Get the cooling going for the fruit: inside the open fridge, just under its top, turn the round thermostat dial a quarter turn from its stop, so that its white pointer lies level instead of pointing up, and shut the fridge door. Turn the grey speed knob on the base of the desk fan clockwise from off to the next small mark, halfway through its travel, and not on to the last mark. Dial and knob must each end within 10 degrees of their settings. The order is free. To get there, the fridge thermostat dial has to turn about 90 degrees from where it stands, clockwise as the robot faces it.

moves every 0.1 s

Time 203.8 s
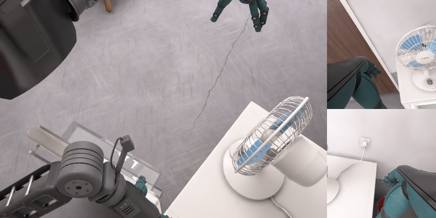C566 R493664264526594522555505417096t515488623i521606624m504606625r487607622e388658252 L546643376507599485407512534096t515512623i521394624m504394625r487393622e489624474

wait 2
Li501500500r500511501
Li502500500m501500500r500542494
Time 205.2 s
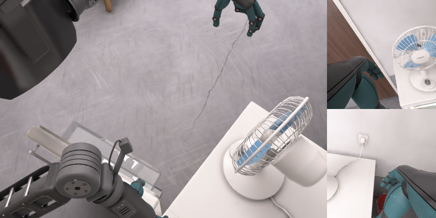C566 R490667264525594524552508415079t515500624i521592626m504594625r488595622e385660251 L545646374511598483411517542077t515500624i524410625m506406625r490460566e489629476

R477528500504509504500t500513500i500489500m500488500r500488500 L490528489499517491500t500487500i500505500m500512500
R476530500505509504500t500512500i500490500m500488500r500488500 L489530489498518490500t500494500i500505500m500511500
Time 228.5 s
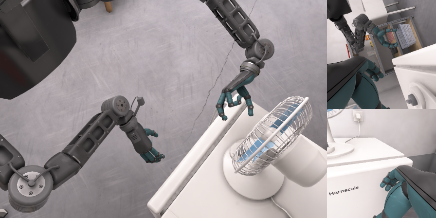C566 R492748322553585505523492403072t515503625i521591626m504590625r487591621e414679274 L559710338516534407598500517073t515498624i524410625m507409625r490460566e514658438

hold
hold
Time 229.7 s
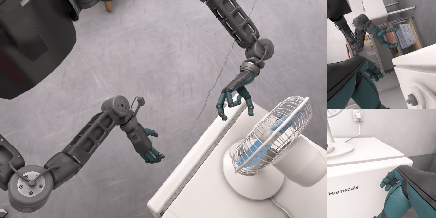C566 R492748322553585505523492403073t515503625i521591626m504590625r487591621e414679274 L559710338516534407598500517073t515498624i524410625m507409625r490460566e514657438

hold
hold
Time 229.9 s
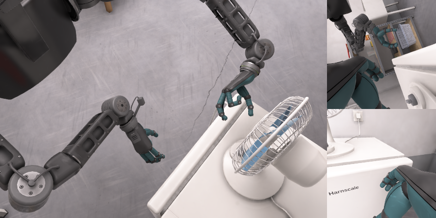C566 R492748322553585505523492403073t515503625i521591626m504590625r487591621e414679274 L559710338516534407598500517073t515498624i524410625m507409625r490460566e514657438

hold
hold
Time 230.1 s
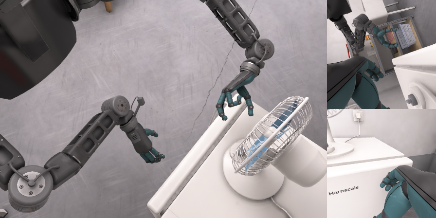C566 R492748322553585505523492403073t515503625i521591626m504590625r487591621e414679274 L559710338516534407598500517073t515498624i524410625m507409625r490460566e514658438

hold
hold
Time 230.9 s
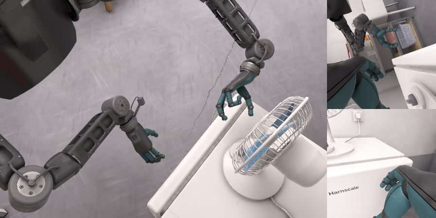C566 R492748322553585505523492403073t515503625i521591626m504590625r487591621e414679274 L559710338516534407598500517073t515498624i524410625m507409625r490460566e514657438

hold
hold
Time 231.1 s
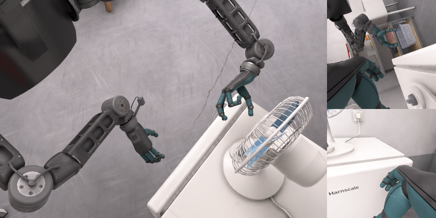C566 R492748322553585505523492403073t515503625i521591626m504590625r487591621e414679274 L559710338516534407598500517073t515498624i524410625m507409625r490460566e514658438

hold
hold
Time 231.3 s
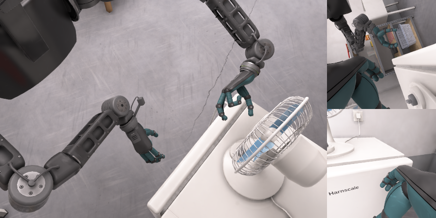C566 R492748322553585505523492403073t515503625i521591626m504590625r487591621e414679274 L559710338516534407598500517073t515498624i524410625m507409625r490460566e514658438

done
